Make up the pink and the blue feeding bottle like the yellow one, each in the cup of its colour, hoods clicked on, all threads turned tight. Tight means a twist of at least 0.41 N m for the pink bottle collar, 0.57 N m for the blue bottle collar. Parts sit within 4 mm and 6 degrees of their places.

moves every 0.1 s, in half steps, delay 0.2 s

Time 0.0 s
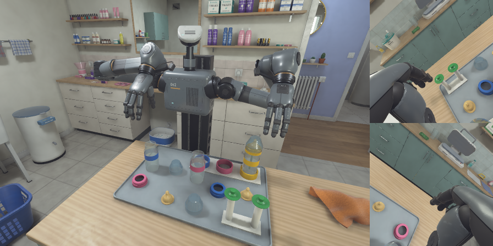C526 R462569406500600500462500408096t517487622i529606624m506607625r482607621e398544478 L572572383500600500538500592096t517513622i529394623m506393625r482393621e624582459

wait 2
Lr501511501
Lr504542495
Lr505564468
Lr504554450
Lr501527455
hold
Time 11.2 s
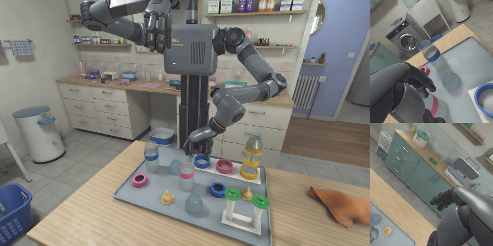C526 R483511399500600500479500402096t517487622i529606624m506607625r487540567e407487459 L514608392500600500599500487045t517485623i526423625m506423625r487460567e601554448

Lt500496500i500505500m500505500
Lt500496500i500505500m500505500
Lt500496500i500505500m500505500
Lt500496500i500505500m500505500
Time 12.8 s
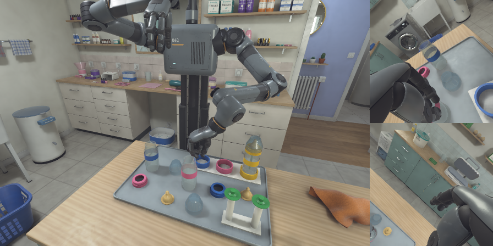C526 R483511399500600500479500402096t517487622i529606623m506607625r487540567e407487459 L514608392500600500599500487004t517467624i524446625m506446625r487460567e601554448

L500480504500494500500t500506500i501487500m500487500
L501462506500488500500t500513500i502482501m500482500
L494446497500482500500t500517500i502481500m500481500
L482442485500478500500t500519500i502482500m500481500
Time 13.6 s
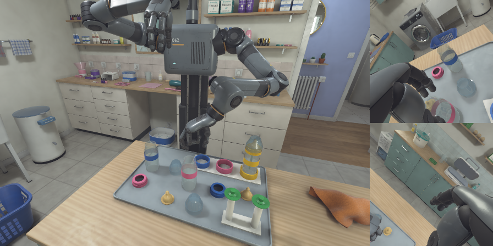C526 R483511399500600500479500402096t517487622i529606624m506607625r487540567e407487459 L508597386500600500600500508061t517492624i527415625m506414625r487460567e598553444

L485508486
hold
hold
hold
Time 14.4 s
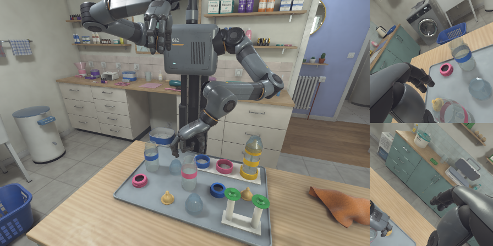C526 R483517397500600500481500402096t517490623i529603624m506604625r487540567e406490459 L504600383500600500599500513072t517498624i528408625m506409625r487460567e594555443

R501604469500482500500t500512500i499489500m500488500 L501532502t500496500i500503500m500505500
R501604469499484498500t500510500i499488500m500488500e491548500 L500526500t500496500i500503500m500505500
R502604471499484498500t500510500i499488500m500488500e496544500 L500520500t500496500i500504500m500505500
R501604469500484500500t500511500i499488500m500488500 L501512502t500496500m500505500
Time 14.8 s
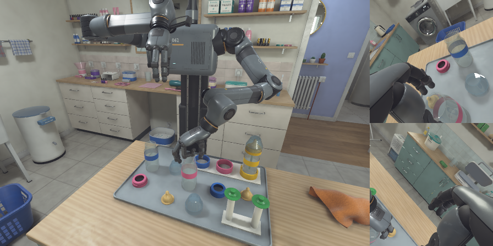C526 R483535391500600500492500400072t517502624i528590625m506591625r487540567e405498458 L505606383500600500599500513063t517493624i527411625m506415625r487460567e594556444

R501602469500484500500t500510500i500495500m500493500 L501506502t500496500i500504500m500505500
R501602469499484498500t500509500i500495500m500495500 Lt500496500i500504500m500505500
R501602469499484498500t500499500i500498500m500499500 Lt500496500i500504500m500505500
R501602469499484498500t500503499i500495499m500496499r500500498e510544497 Lt500496500i500504500m500505500
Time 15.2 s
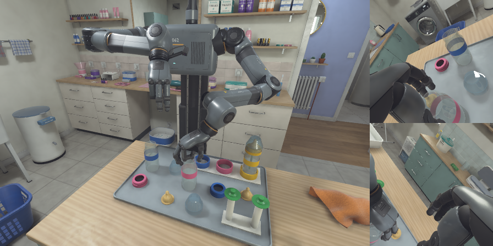C526 R484557385500600501504501400047t517515624i526578625m506578625r487540567e405508458 L505609383500600500599500513054t517488624i527416625m506420625r487460567e593557445

R501604469500484500500t500502500i500498500m500498500r500500501e515542494 Lt500496500i500505500m500505500
R501604469498484501500r500500501e518546495 Lt500501500i500505500m500500499
R503602469497484499500r500500501e520548495 Li500505500
R503600469499484498500e526546492 Li499506500m500499500
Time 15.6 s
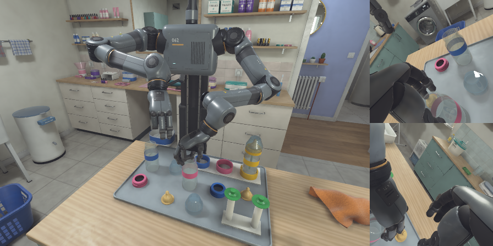C526 R484582377500600501518501402041t517518624i526575625m506575624r487540567e408521456 L505609383500600500599500513047t517486624i526422625m506424625r487460567e593557445

R500602468499484498500e530546492 L500500500i499506500
R500600468499484498500e535546492 Li500503500
R501598469500484500500e541544491 Lt500494499m500502499r500500499
R500592472498486501500e544540489 Lt501490499i500503499m500504499r500500497
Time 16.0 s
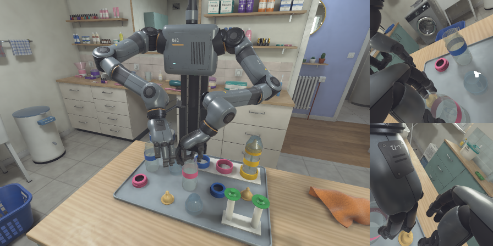C526 R484602372500600501528501404040t517518624i526575625m506575625r487540567e413528455 L505609383500600500599500513047t517488624i526426625m506423625r487460567e593557445

R501574477497488499500 Lt501490499
R501550481497492499500 Lt501491500i500506499m500504500r500500497
R500526491 Lr500500497
Lm500504499r500500497
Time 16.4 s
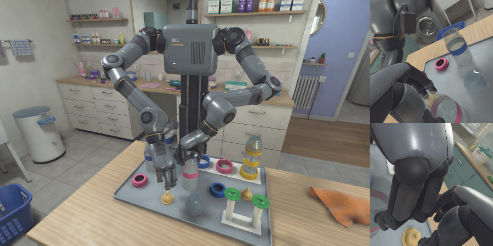C526 R485621366500600500539500408040t517518624i526575625m506575625r487540567e423537453 L505609383500600500599500513044t517485623i526426625m506425624r487460564e593557445

Lr500500497
hold
L500496500t501491499r500500497
L506478503
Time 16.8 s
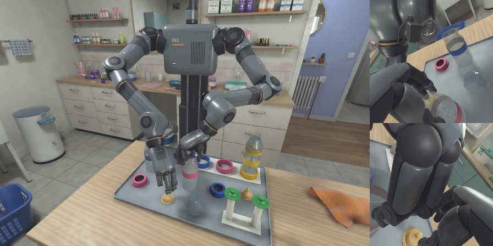C526 R485622366500600500539500408040t517518624i526575625m506575625r487540567e424538453 L505609383500600500599500513044t517486624i526426625m506425624r487460561e593557445

L517456509
R500498500 L540452526r500499498
L565456539
L582466548
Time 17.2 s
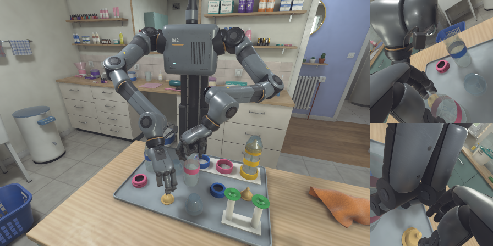C526 R484622365500600500539500408040t517518624i526575625m506575625r487540567e423538453 L509602385500600500599500513044t517486624i526426625m506425624r487460558e599555446

L586476550r500499499
L587486552
L586490550
L582492548
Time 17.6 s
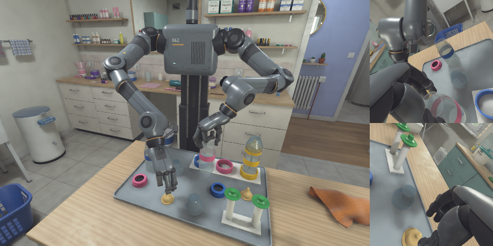C526 R485621365500600500539500408040t517518624i526575625m506575625r487540567e424538453 L527596396500600499599500513044t517486624i526426625m506425624r487458557e615548459

L578494545
L565496539
L545498527
L523500512
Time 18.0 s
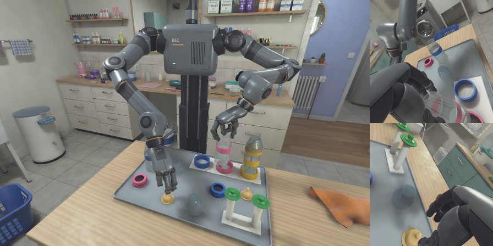C526 R485621365500600500539500408040t517518624i526575625m506575625r487540567e424538453 L543595405500600499599500513044t517486624i526426625m506425624r487458557e627539472

L505500502
hold
hold
R500510500t500504500i500497500m500497500 L496512500
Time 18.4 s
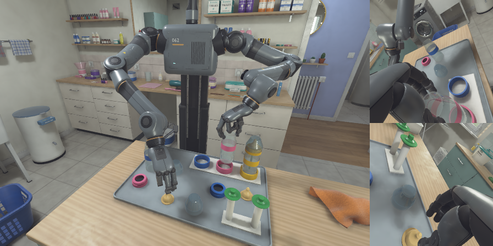C526 R485621365500600500539500408040t517518624i526575625m506575625r487540567e424538453 L546595407500600500599500513044t517486624i526426625m506425624r487458557e628537474

R501520502t500506500i500495500m500495500 L490524499
R501530502m500495500 L492534498
R498534501t500506500i500495500m500495500 L496538497t501492499m500502500r500499500
R498534501t500505500i500495500m500495500 L497536499i500505499
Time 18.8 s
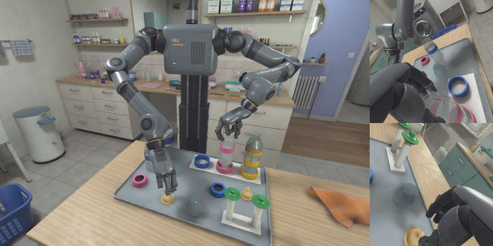C526 R485624365500600500539500408033t517522624i526572625m506572625r487540567e425539453 L545598407500600500599500513044t517486624i526426625m506425624r487458557e627538474

R500528500t500505500i500495500m500495500 L500532500r500500501
R500518500t500505500i500495500m500495500 L501524502m500503499
R501512502t500505500i500495500m500495500 L501518502
Rt499506500i499495500m500495500
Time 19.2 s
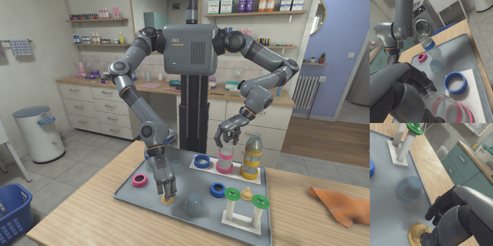C526 R485631365500600500539500408020t517529624i525565625m506565625r487540567e428543454 L545606406500600500599500513044t517486624i526426625m506425625r487458557e625543474

Rt499506500i499495500m500495500
Rt500506500i499494500m500495500
Rt500502500i499494500m500495500 L500502500
Ri499494500m500499500
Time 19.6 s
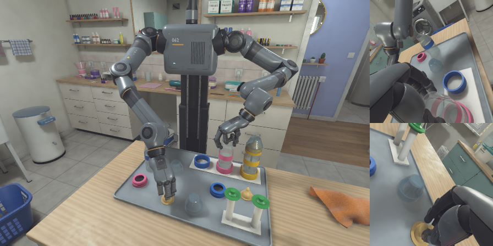C526 R485632366500600500539500408009t517535624i525559625m506560625r487540567e429544454 L545607407500600500599500513044t517486624i526426625m506425624r487458557e625543474

Rt500500499i499494499
Rt501508498i500498499m500497499r500500499
Rt501511497m500496498r500500497
Rt501509498
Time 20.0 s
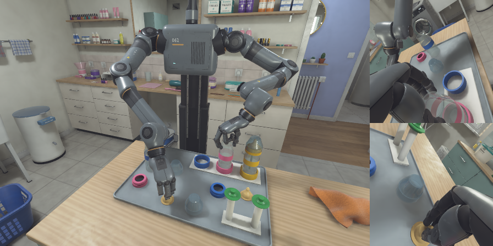C526 R485632366500600500539500408006t516534624i524554625m506559625r487540567e429544454 L545607407500600500599500513044t517486624i526426625m506425624r487458558e625543474

Rr500500497
Rr500500497 Lt500494500i500503500m500502500
Ri500497499 Lt500498500i500501500m500501500
L500496500t500501500i500499500m500499500
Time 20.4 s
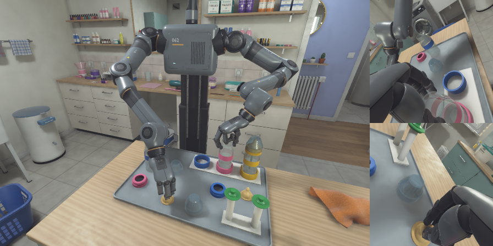C526 R485632366500600500538500408005t517536624i524556625m506559625r487540563e429544454 L545607407500600500599500513044t517486624i526426625m506425624r487458558e625543474

Rr500501498 L500476500t500501500i500499500m500499500
L499454494t500502500i500498500m500498500
L497448465t500502500i500498500m500497500
L492452433t500505500i501493500m500493500r500501501
L488470406t500503500i501493500r500501505
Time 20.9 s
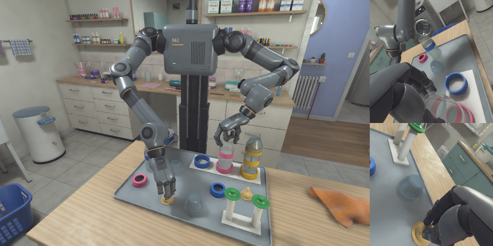C526 R485632365500600500539500408004t517536624i524556625m506559625r487541560e429544454 L544601405500600500599500513048t517488624i526424625m506423624r487458558e625541472

L485488391t500501500r500502506
R499502498 L485500387r500501506
L485504391r500501505
L485506391r500500503
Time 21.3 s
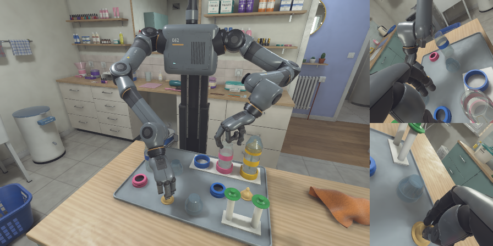C526 R485632365500600500538500408004t517536624i524556625m506559625r487541560e429544454 L542595385500600500599500513057t517491624i527417625m506417624r487460562e616544456

L486508393r500500502
L489510394
L490512400499498498500
L492510420
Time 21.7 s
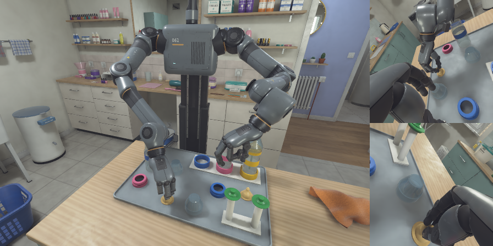C526 R485632365500600500538500408004t517536624i524556625m506559625r487541560e429544454 L539597362500600501599500513057t517490624i527417625m506417624r487460566e600545439

L494508444
L498504471
L501500493497500499500
hold
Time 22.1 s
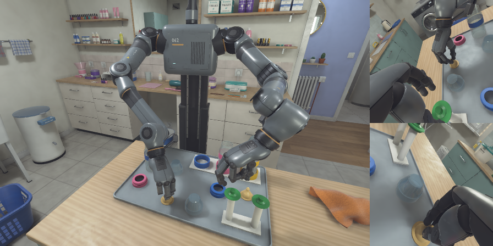C526 R484632365500600500538500408004t517536624i524556625m506559625r487541560e429544454 L537599347500600501599500513057t517490624i527417625m506417624r487460566e587542430

hold
L500504500t500497500i500502500m500503500
L497506499t500495500i500504500m500505500
L497510502i500504500
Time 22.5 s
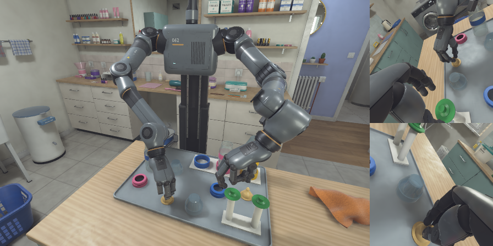C526 R485632365500600500539500408004t517536624i524556625m506559625r487541560e429544454 L537599346500600500599500513057t517490624i527417625m506417624r487460566e587542430

L497512502t500495500i500505500m500505500
L499516503t500496500i500505500m500505500
L500518500t500496500i499506500m500505500
L502520499t500496500i499506500m500505500
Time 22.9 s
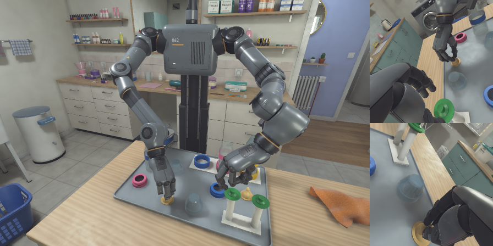C526 R485632365500600500539500408004t517536624i524556625m506559625r487541560e429544454 L536601346500600500599500513046t517485624i526422625m506423624r487460566e586543430

L500520500t500496500i499506500m500505500
L498518501t500496500i499506500m500505500
L500516500t500496500i499506500m500505500
L500510500t500496500i499506500m500505500
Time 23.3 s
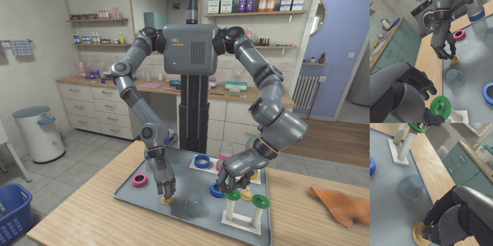C526 R485632365500600500539500408004t517536624i524556625m506559625r487541560e429544454 L536606346500600500599500513035t517481624i526429625m506429624r487460566e585544430

L500506500t500495500i499506500m500505500
Lt500495500i499507500m500505500
Lt500495500i499507500m500505500
Lt500495500i499507499m500505500
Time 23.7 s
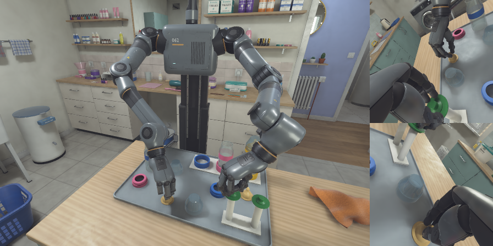C526 R485632365500600500539500408004t517536624i524556625m506559625r487541560e429544454 L536608346500600500599500513024t517476624i525436625m506435624r487460566e584545430

Lt500495500i499507499m500505500
Lt500495500i499506500m500505500
Lt500495500i500501500m500505500
Lt500499500m500505500
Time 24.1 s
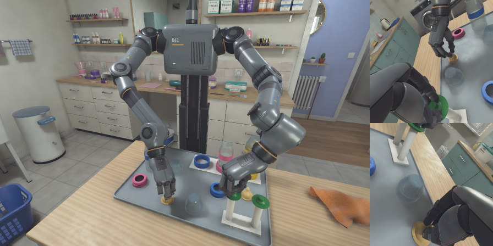C526 R485632365500600500539500408004t517536624i524556625m506559625r487541560e429544454 L536608346500600500599500513011t517470624i524444625m506440625r487460566e584545430

Li500499499m500505500
Lt500497499i500502499m500504499
Lt500492498i500504499m500502498
Lt501488497i499506499m500503498r500500497
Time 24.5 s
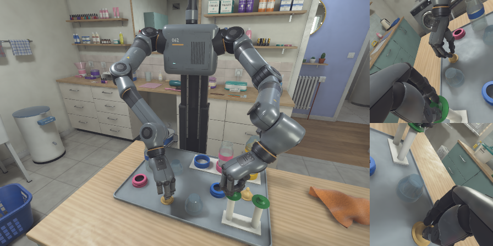C526 R484632365500600500538500408004t517536624i524556625m506559625r487541560e429544454 L536607346500600500599500513009t517470624i524444625m506444626r487460566e584545430

hold
L501498502m500504498r500500497
L501478502t501491498r500500497
L500450500t500492498r500500497
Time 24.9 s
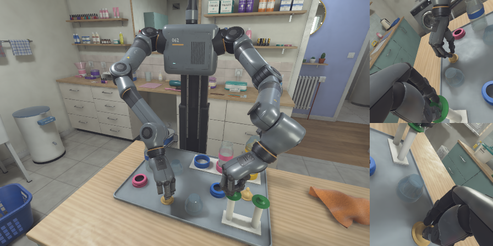C526 R485632365500600500539500408004t517536624i524556625m506559625r487541560e429544454 L536607347500600500599500513007t517467624i524445625m506443625r487460564e584545430

L499420498t500494498i500504498
L500406500m500503499r500499497
L500398500t501493498e526464492
L498398501
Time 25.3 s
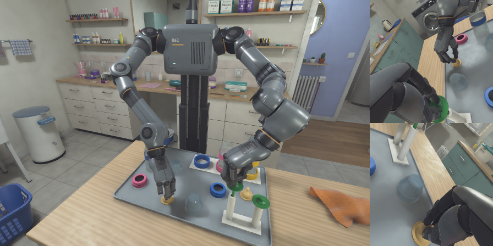C526 R485632365500600500539500408004t517536624i524556625m506558625r487541560e429544454 L536593346500600500599500514007t516468624i524445625m506444625r487460561e589541430

L499402510500504500500r500499499
Rt500505499 L503414526500510500500
L508440555501516502500
L513468584503520501500t502492498i500504499
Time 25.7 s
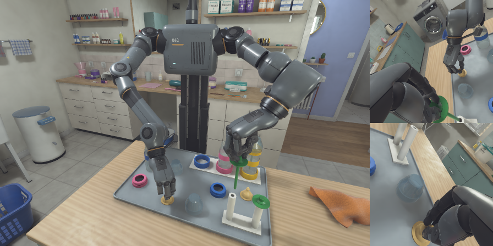C526 R485632365500600500539500408004t517536624i524555625m506558625r487541560e429544454 L537572349501600499599499510007t516468624i524445625m506444625r487458559e594534430

L516488599503524501500t502491498i500505499m500504498
L517494603503526501500r500499499
L516502601503526501500r500499498
L515506600502524499500t501491498i500506498e553498553
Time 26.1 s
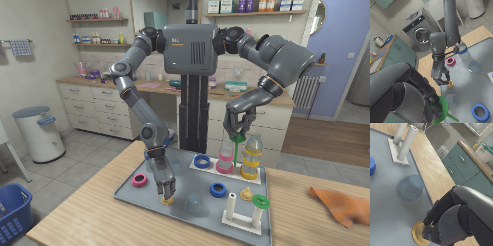C526 R485632365500600500539500408004t516536624i524555625m506558625r487541560e429544454 L540567368500600499600500494007t517467624i524445625m506444625r487458558e607536439

L513508601503524501500e551494554
L514508602503524501500
L516510599503524501500
L514510591501524502500
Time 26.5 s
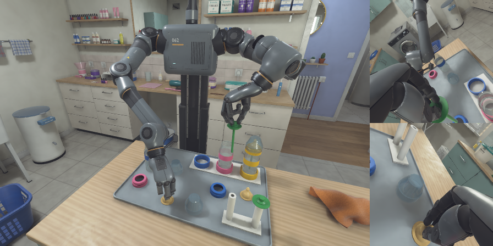C526 R485632365500600500539500408004t516536624i524555625m506558625r487541560e429544454 L543568390501600500597499476006t517467624i524445625m506444625r486457557e617535450

L512510574501518502500
L507508553502512499500
L504506528502508499500t501492498i500505498m500503499
Lt501493498i500504498r500500501
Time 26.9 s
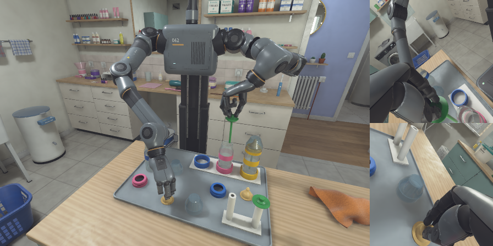C526 R485632366500600500539500408004t516536624i524555625m506558625r487541560e429544454 L546570406500600499593499463006t517467624i524445625m506444625r486457557e624533460

Lr500501502
hold
L498500501m500503499
L496510505
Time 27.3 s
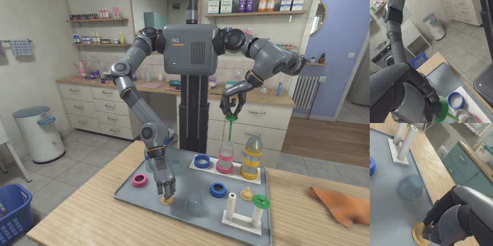C526 R485632365500600500539500408004t516536624i524555625m506558625r487541560e429544454 L546571406501600500592499462007t517468624i524445625m506444625r487458558e624533460

L494526506
L496548505
L499566503
L499572503
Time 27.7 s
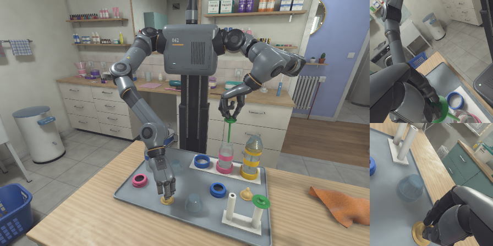C526 R485632365500600500538500408004t516536624i524555625m506558625r487541560e429544454 L545576407501600500592499462007t517468624i524445625m506444625r487458558e624535461

L501568502
L501562502t502493498i500505498
L498556501
L500546500
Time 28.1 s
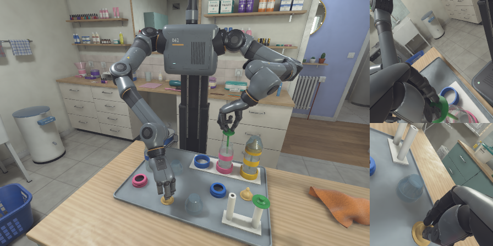C526 R485632365500600500539500408004t516536624i524555625m506558625r487541560e429544454 L545591408500600500593500462007t517468624i524445625m506444625r487458558e622541463

L500540500
L500530500t501493499
L501522502
hold
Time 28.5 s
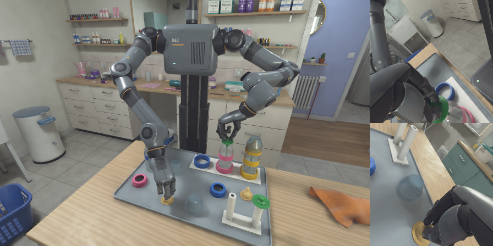C526 R485632365500600500539500408004t516536624i524555625m506558625r487541560e429544454 L545600407500600500593500462007t517468624i524445625m506444625r487458558e621544464

hold
hold
L500502500t500495498i500503499m500502499
Lt500498500i500501500m500501500
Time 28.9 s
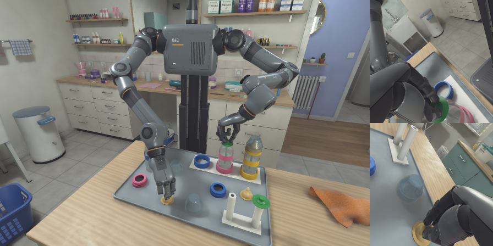C526 R485632365500600500539500408004t516536624i524555625m506558625r487541560e429544454 L545601408500600500593500462007t517468624i524445624m506444625r487458558e620544464

Lt500501500i500499500m500499500
L500496500500498500500t500501500i500499500m500498500
Rt501506498m500497499 L500478500500492500500t500502500i500498500m500497500
L499454498500486500500t500502500i500497500m500497500
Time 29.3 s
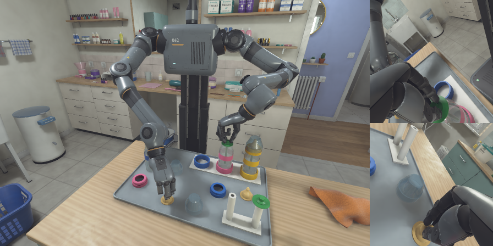C526 R485632365500600500539500408004t516536624i524555625m506558625r487541560e429544454 L545601408500600500593500463009t517470624i524444625m506443625r487458558e621544464

L502434492500480500500t500505500i501493500m500493500r500500501
L510426481500476500500t500509499i501488500m500489500r500501504
L521434463500474500500t500512499i502484500m500485500r500501505
L530448444500472500500t500515499i502482500m500483500r500501505
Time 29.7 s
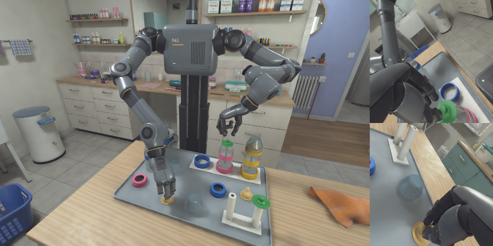C526 R485632365500600500539500408004t517537624i524555625m506559625r487541560e429544454 L546588406500600500597499476021t517474624i525438625m506436625r487458560e624539465

L538466428500470500500t500517500i502481500m500482500r500501504
L541484422500470500500t500518500i502481500m500482500r500501503
L541498422500472500500t500519500i502482500m500482500r500500502
L538506428500476500500i501486500m500486500
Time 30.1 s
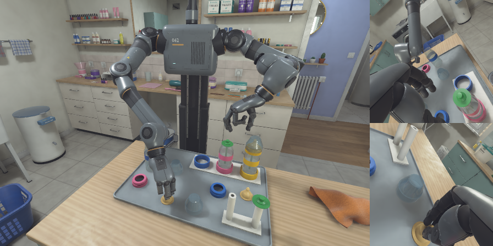C526 R485632365500600500539500408004t517537624i524555625m506559625r487541560e429544454 L553580392500600500600500497061t517493624i527415625m506415625r487460565e624537463

L530508444500480500500t500507500
L521508460497484499500
L512504480497492499500
L503502494
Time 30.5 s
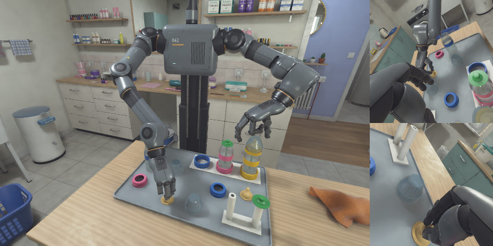C526 R485632365500600500539500408004t517536624i524555625m506559625r487541560e429544454 L560582379500600500599500513088t517506624i528401625m506401625r487460566e622538459

L500500500
hold
R500496500
R504474503
R508448507
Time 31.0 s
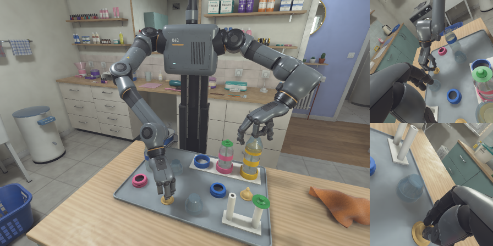C526 R485632365500600500539500408004t517536624i524555625m506559625r487541560e428544454 L560582378500600500599500513088t517506624i528401625m506401625r487460566e621538459

R526426518e468460493
R543418531 Le503490498
R558420541m500496498
R567428545t501507498
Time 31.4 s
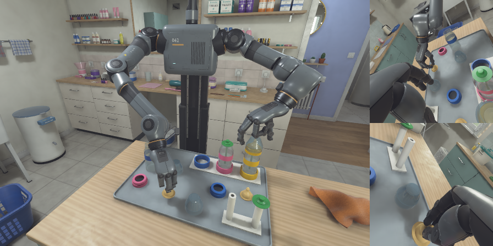C526 R488620368500600499538499408004t517537624i524555625m506559625r487541560e422537453 L560582378500600500599500513088t517506624i528401625m506401625r487460566e622537459

R573438548i500497499r500501499
R576442549
R580444552r500501498
R581448553e527488483
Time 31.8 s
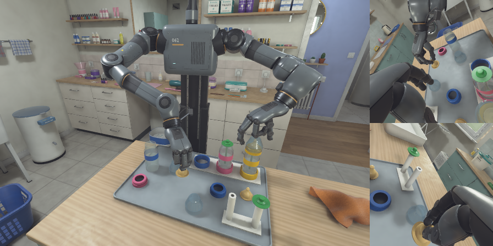C526 R503605378500600499538500408004t517537624i524555625m506558625r487542560e422534452 L560582378500600500599500513088t517506624i528401625m506401625r487460566e622537459

R582452555e532486480
R582456555
R582460557
R585462558t501506499i500498499m500497499
